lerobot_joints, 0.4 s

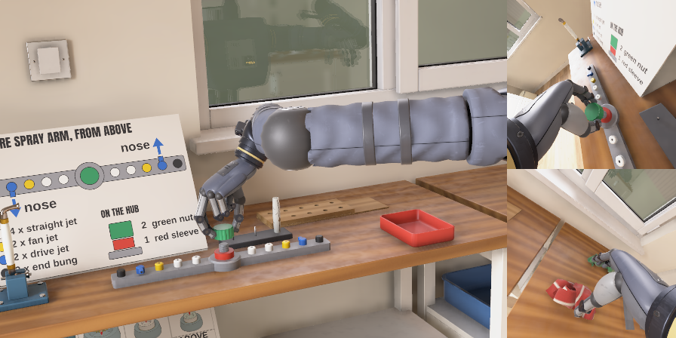R joints 87 40 -62 108 -119 98 -122, 559 -155 1052, 0 0 -100, 100 0 0, 96, tips 15 -12 123, 21 106 124, 4 106 125, -13 107 122, -28 104 102. L joints 83 74 -88 83 54 -98 111, 478 615 878, 0 0 -100, 23 -97 0, 32, tips 14 -22 124, 24 -69 126, 6 -71 125, -10 -43 56, -22 -42 51. Torso joints 617. Base. Camera -806 761 1314, 96 -16 -24, -18 -98 -6
{"right_j1.pos": 86.6, "right_j2.pos": 39.8, "right_j3.pos": -61.8, "right_j4.pos": 108.0, "right_j5.pos": -118.7, "right_j6.pos": 98.5, "right_j7.pos": -121.7, "right_grip.pos": 100, "right_thumb_x.pos": 15.0, "right_thumb_y.pos": -12.0, "right_thumb_z.pos": 123.1, "right_index_x.pos": 21.1, "right_index_y.pos": 105.6, "right_index_z.pos": 124.2, "right_middle_x.pos": 4.0, "right_middle_y.pos": 106.3, "right_middle_z.pos": 125.3, "right_ring_x.pos": -12.5, "right_ring_y.pos": 106.7, "right_ring_z.pos": 121.6, "right_little_x.pos": -28.1, "right_little_y.pos": 104.4, "right_little_z.pos": 102.2, "left_j1.pos": 82.6, "left_j2.pos": 74.0, "left_j3.pos": -88.3, "left_j4.pos": 82.6, "left_j5.pos": 54.3, "left_j6.pos": -98.3, "left_j7.pos": 111.0, "left_grip.pos": 34, "left_thumb_x.pos": 14.4, "left_thumb_y.pos": -22.5, "left_thumb_z.pos": 124.1, "left_index_x.pos": 23.6, "left_index_y.pos": -69.1, "left_index_z.pos": 125.7, "left_middle_x.pos": 6.0, "left_middle_y.pos": -70.7, "left_middle_z.pos": 125.0, "left_ring_x.pos": -10.0, "left_ring_y.pos": -43.3, "left_ring_z.pos": 55.5, "left_little_x.pos": -21.9, "left_little_y.pos": -41.5, "left_little_z.pos": 50.6, "t1.pos": 617.5, "forward.pos": 0.0, "left.pos": 0.0, "turn_left.pos": 0.0}

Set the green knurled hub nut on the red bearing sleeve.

{"right_j1.pos": 86.6, "right_j2.pos": 39.9, "right_j3.pos": -61.8, "right_j4.pos": 108.0, "right_j5.pos": -118.7, "right_j6.pos": 98.5, "right_j7.pos": -121.7, "right_grip.pos": 100, "right_thumb_x.pos": 14.9, "right_thumb_y.pos": -12.0, "right_thumb_z.pos": 123.1, "right_index_x.pos": 21.1, "right_index_y.pos": 105.6, "right_index_z.pos": 124.3, "right_middle_x.pos": 3.9, "right_middle_y.pos": 106.3, "right_middle_z.pos": 125.3, "right_ring_x.pos": -12.6, "right_ring_y.pos": 106.7, "right_ring_z.pos": 121.6, "right_little_x.pos": -28.2, "right_little_y.pos": 104.3, "right_little_z.pos": 102.2, "left_j1.pos": 81.2, "left_j2.pos": 73.5, "left_j3.pos": -88.6, "left_j4.pos": 81.8, "left_j5.pos": 54.2, "left_j6.pos": -96.8, "left_j7.pos": 111.6, "left_grip.pos": 19, "left_thumb_x.pos": 16.2, "left_thumb_y.pos": -39.7, "left_thumb_z.pos": 119.8, "left_index_x.pos": 22.2, "left_index_y.pos": -59.0, "left_index_z.pos": 123.3, "left_middle_x.pos": 6.0, "left_middle_y.pos": -62.7, "left_middle_z.pos": 122.7, "left_ring_x.pos": -10.1, "left_ring_y.pos": -43.5, "left_ring_z.pos": 55.4, "left_little_x.pos": -21.1, "left_little_y.pos": -40.6, "left_little_z.pos": 51.1, "t1.pos": 617.5, "forward.pos": 0.1, "left.pos": 0.0, "turn_left.pos": 0.0}
